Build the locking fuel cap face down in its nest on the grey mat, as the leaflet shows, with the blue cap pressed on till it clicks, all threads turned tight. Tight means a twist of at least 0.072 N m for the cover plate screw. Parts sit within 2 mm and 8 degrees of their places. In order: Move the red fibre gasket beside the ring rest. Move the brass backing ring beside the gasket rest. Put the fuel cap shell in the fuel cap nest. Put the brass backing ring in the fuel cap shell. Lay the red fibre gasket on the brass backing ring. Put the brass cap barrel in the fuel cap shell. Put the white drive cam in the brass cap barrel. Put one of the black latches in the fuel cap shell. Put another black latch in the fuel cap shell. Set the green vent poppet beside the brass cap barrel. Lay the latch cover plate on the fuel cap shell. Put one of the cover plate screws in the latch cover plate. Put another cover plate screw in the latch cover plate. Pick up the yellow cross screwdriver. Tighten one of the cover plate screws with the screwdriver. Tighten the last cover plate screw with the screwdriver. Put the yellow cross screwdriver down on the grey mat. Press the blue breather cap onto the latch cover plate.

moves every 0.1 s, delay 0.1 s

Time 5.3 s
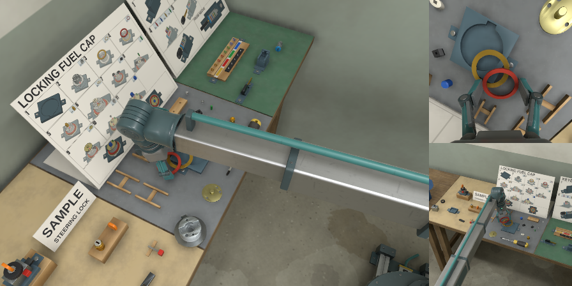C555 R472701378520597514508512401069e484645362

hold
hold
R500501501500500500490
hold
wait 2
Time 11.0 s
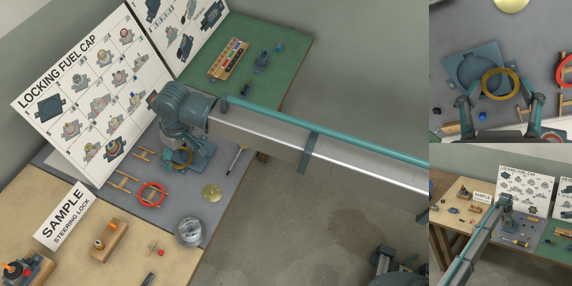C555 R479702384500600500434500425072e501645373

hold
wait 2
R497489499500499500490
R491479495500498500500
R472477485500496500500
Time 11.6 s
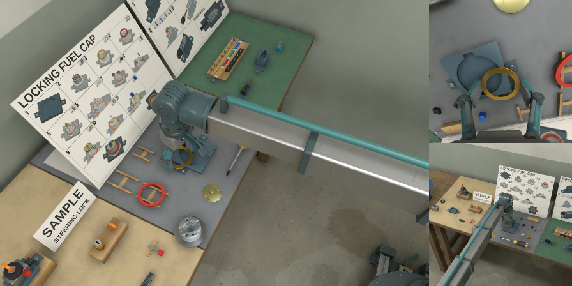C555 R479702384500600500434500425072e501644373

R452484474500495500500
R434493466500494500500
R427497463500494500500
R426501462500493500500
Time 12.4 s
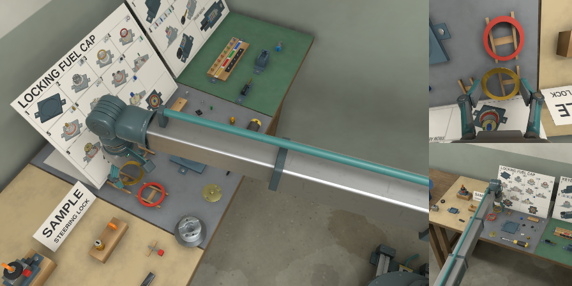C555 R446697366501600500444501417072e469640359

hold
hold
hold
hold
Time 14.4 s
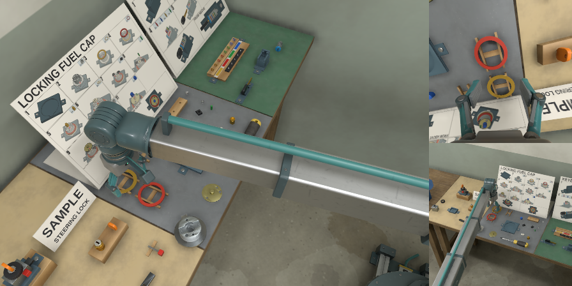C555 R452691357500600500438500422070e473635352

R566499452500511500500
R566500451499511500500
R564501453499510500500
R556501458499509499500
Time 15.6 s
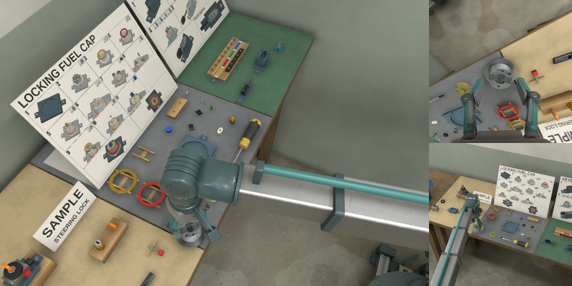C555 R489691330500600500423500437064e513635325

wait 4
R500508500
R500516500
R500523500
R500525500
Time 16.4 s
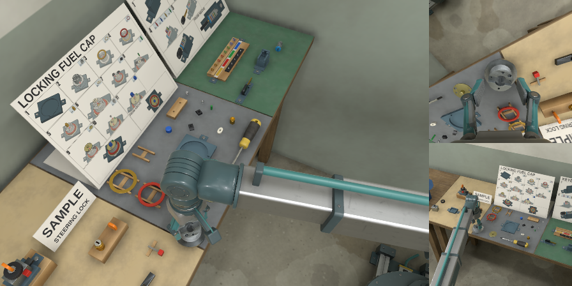C555 R489693330500600500423500436064e513636325

R500519500
hold
hold
hold
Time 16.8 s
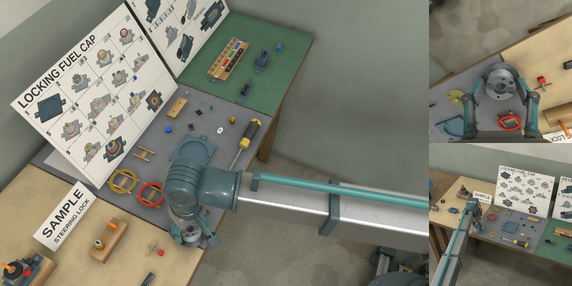C555 R489699330500600500423500436064e513642325

R500500500500500500481
hold
hold
hold
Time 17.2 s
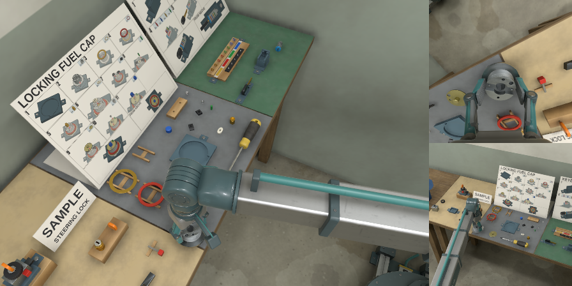C555 R489699330500600500423500436053e513642325

hold
hold
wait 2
R500491501500509500500
R500483505500520500500
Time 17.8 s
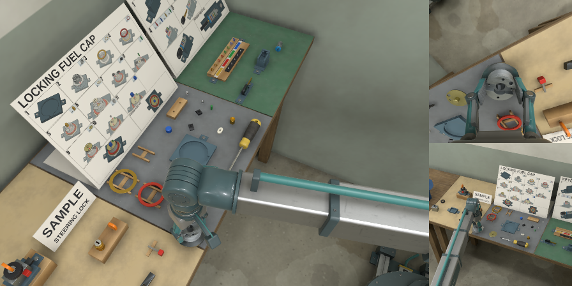C555 R489699330500600500423500437053e513642325

R500479520500538500500
R500482538500553500500
R500487554500565500500
R500492564500571500500
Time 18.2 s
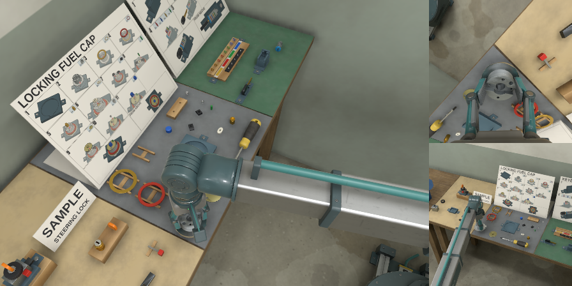C555 R489694337500600500404500472053e513638330

R500495568500574500500
R500496570500575500500
R500496571500575500500
R500496571500575500500
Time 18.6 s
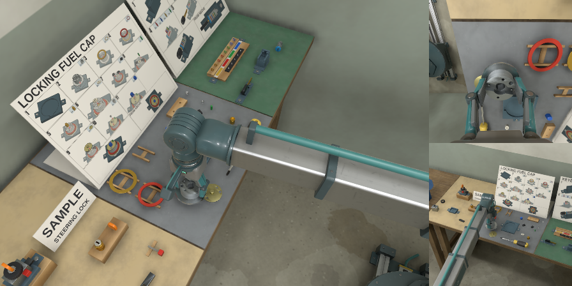C555 R488692358500600499413501549053e512636348

R501496571501575500500
R500497568501573500500
R500501556501564500500
R500505542500552500500
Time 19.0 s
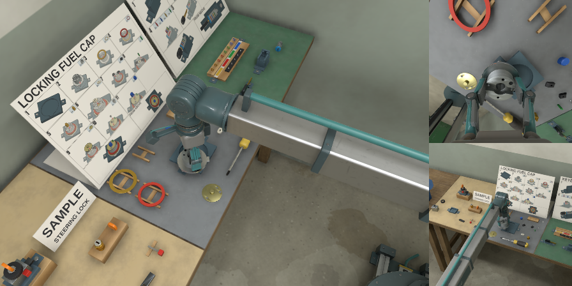C555 R488691380500600500474500596053e511635367

R500508524500537500500
R500509512500524500500
R501507504501514500500
R501505502501508500500
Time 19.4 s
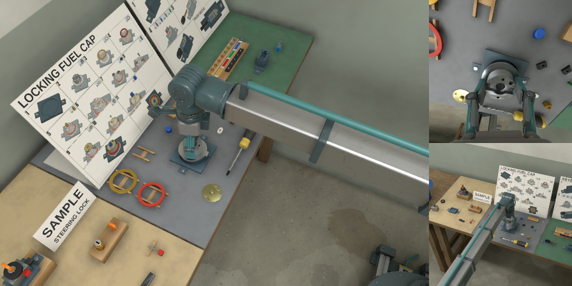C555 R488694388500600499514501599053e511637377

hold
R500501500
hold
hold
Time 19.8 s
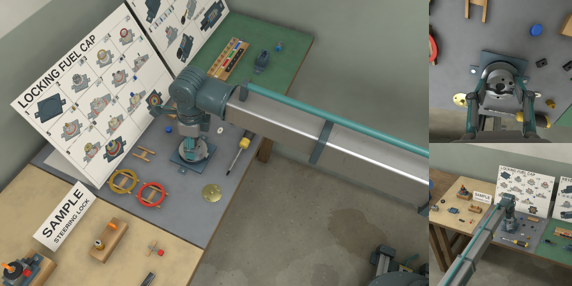C555 R488695388500600500519500598053e511638377

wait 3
R500503500
R500507499
R500509499
R500508499501500500500
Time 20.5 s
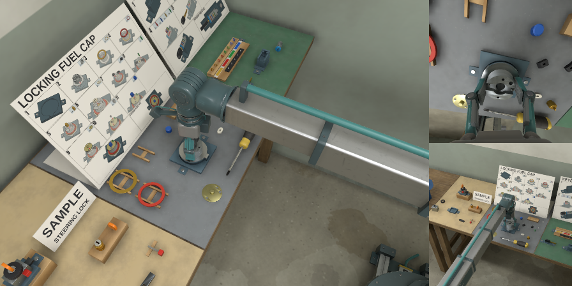C555 R488696388500600500519500598053e511639377

R500505500
hold
hold
hold
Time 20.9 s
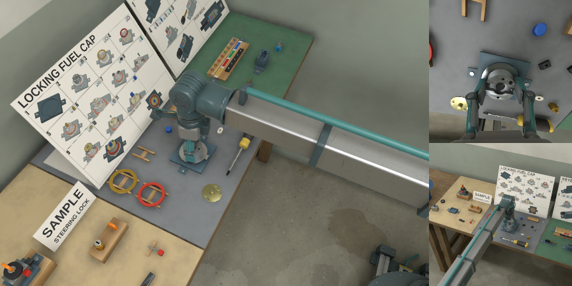C555 R488698388500600501519499598053e511641376

hold
hold
R500501500500500500510
R500501500500500500505
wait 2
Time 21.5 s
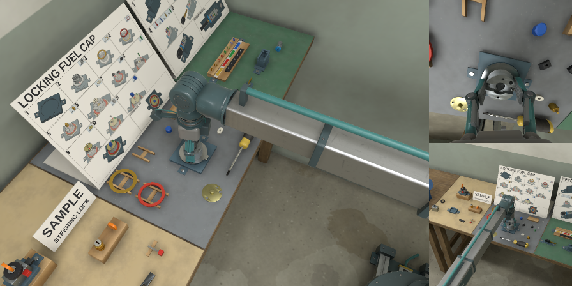C555 R488698388500600501519499598055e511641376

hold
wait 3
R500488500
R498477499500496500500
R488470493500477500500
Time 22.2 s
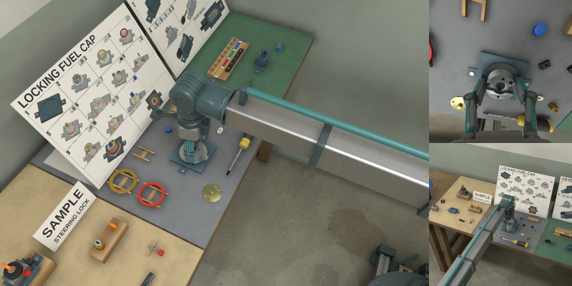C555 R488697388500600501519499598058e511641376

R474471487499456500525
R458481478499438500500
R445490473500429500500
R438496469500425500500
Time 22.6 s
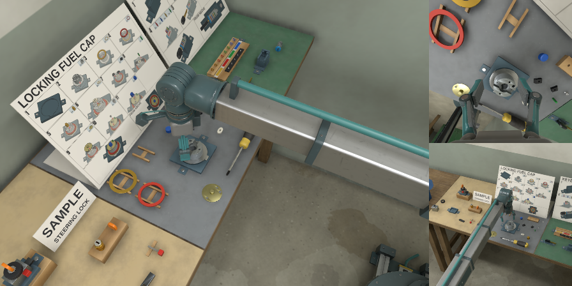C555 R480689384499600500474500597073e505633374

R435498467500423500500
R434499467500423500500
R434500467500423500500
R438505469500423500500
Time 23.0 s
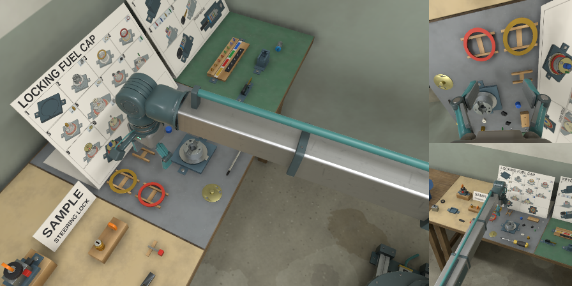C555 R460688374500600500412500547083e486632366

R445511472500425500500
R460519480500434500500
R476525488500445500500
R489524494500461500500
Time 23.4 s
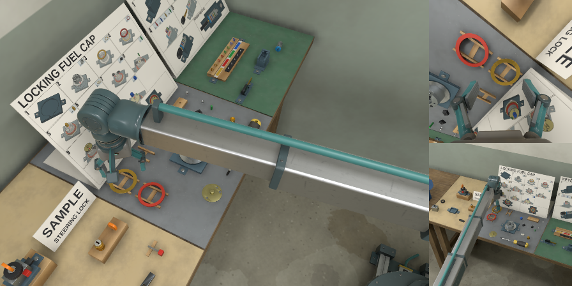C555 R444691365500600500404500472083e469634358

R496520497500474500500
R498512499500485500500
R499507500500492500500
R500504500500496500500
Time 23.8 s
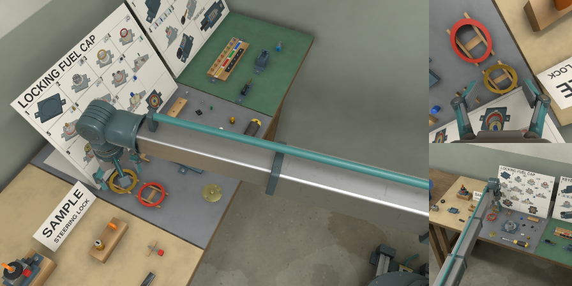C555 R442697364500600500416500445083e466640357

hold
hold
R500500500
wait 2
R500508501
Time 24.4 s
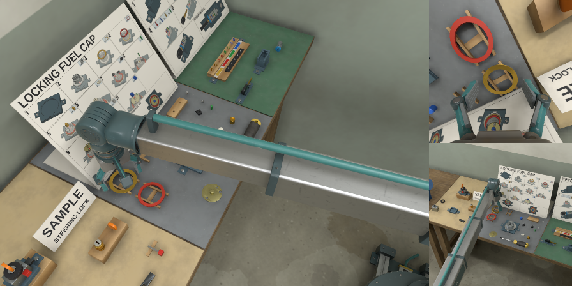C555 R442698364500600500418500443083e466641357

R500515501
R500516501
hold
hold
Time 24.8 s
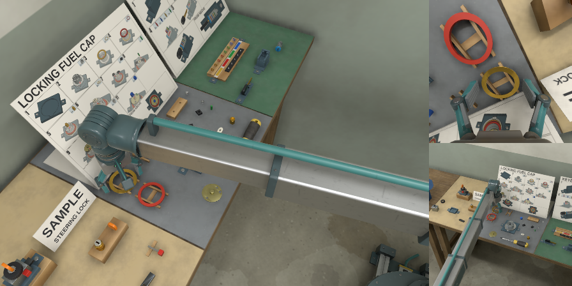C555 R442702365500600500418500443083e466644357

hold
R500500500500500500482
hold
hold
hold
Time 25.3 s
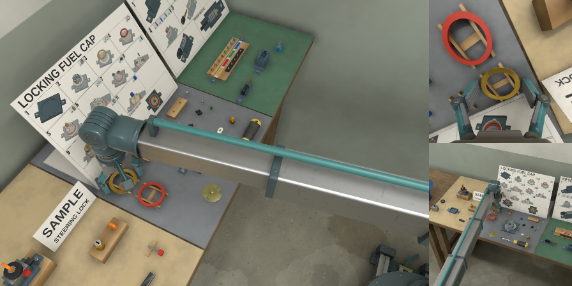C555 R442702365500600500418500443081e466645357

hold
hold
hold
R500500500500500500490
hold
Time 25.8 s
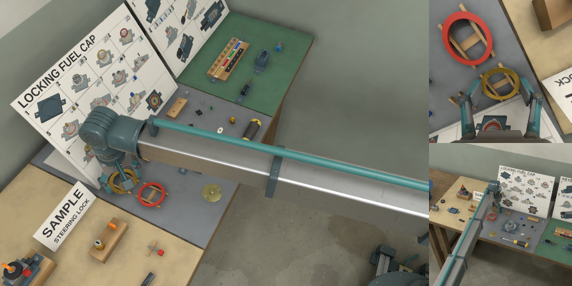C555 R442702365500600500418500443072e466645357

hold
hold
hold
R500489500
R503477501500501500500
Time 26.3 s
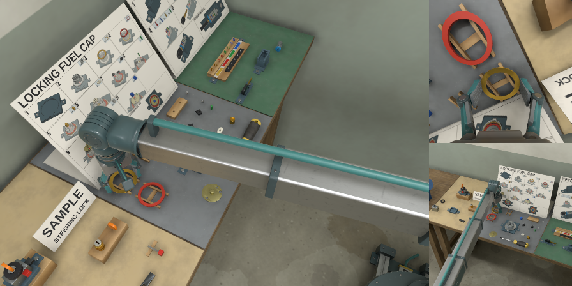C555 R442702365500600500418500443071e466645357

R515465507500502500500
R530461515500504500500
R547469524500505500500
R560480530500505500500
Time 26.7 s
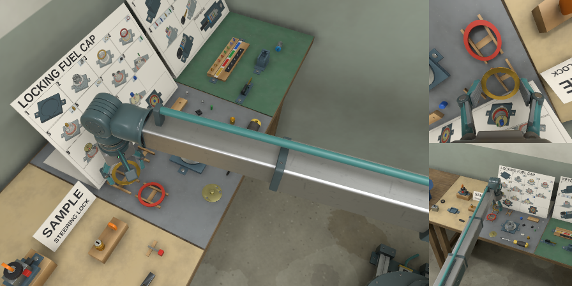C555 R447692367500600500416500445071e469637359

R568492534500505500500
R570497535500505500500
R571498536500505499500
R568499534500505499500
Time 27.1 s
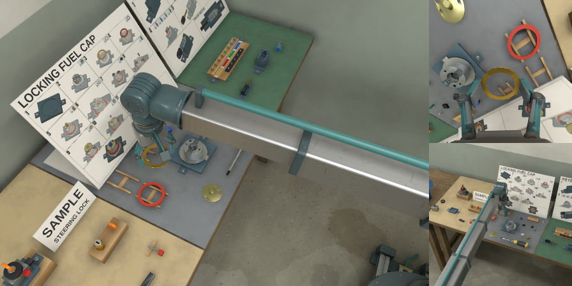C555 R468689378500600500413500450071e488633367

R559502529500504499500
R546506523500504500500
R529509515
R516510508
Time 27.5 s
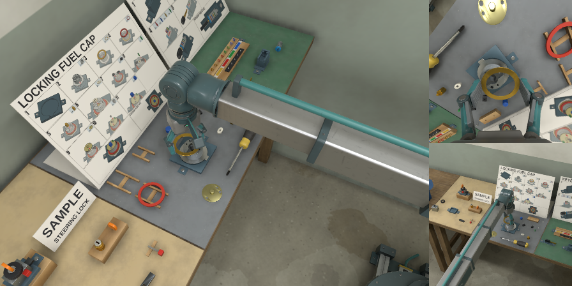C555 R485690387500600500411500454071e506633375

R507509503
R503507501
R501504501
hold
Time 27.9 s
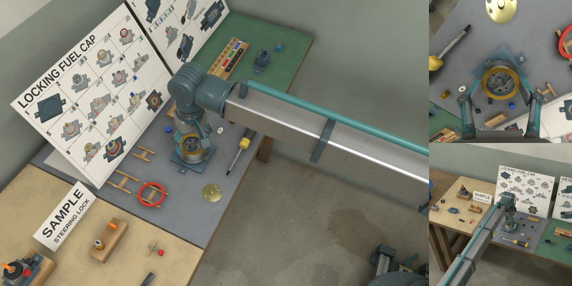C555 R488692388500600500411500455071e510636377

hold
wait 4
R500504500499500499500
R500508500
R500513500
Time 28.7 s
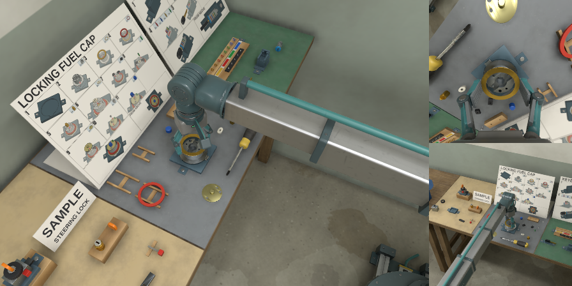C555 R488693388500600499411500455071e510636377

R500515500
R500517500
R500517500
R500513500
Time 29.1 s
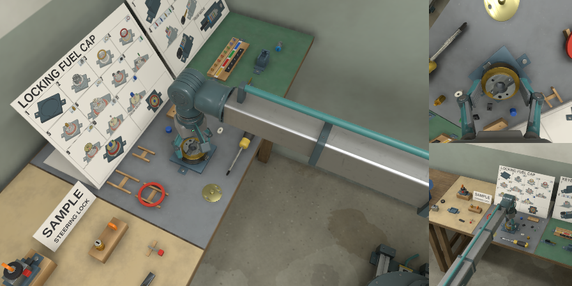C555 R488698388501600499411500455071e510640377

hold
hold
hold
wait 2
R500501500500500499510
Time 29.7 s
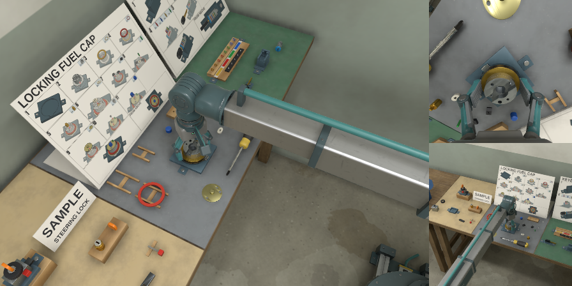C555 R488700388501600499411500455071e510643377

R500501500500500499506
hold
hold
hold
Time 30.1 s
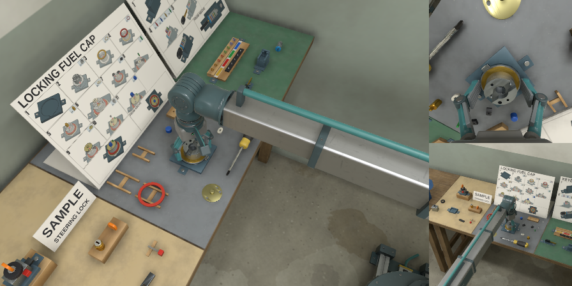C555 R488700388501600499411501455078e510643377

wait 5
R500487500
R498475498
R489467485500496501500
R477468469500493501500
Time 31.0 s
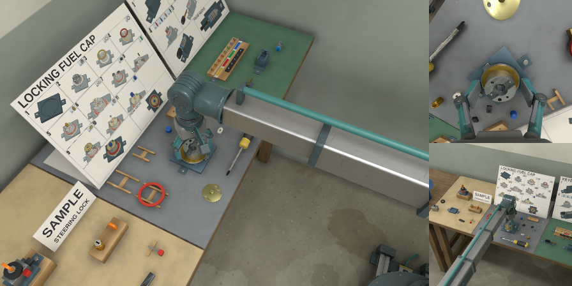C555 R488698388501600499411501455078e509641377

R463477453500490501500
R454488441500488500503
R450496436501488500500
R450501435501488500500
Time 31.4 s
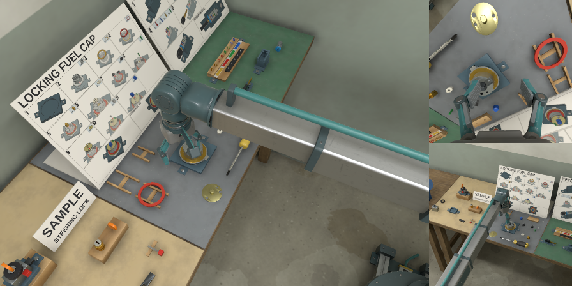C555 R479689376501600499415500447078e502634367

R457510444500489501500
R467519457500490501500
R479522473500492501500
R489520486
